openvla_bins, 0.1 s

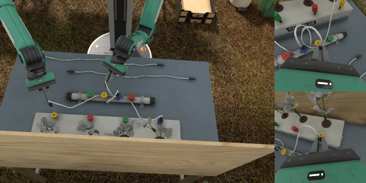R -382 45 1026, 23 91 34, -92 32 -23, 11. L -147 -41 1159, -44 83 33, -82 -52 22, 10. Base. Camera 1122, 7 -47 -88

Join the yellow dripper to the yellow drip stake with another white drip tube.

129 131 127 128 128 128 1 127 131 126 128 128 128 0 128 128 128
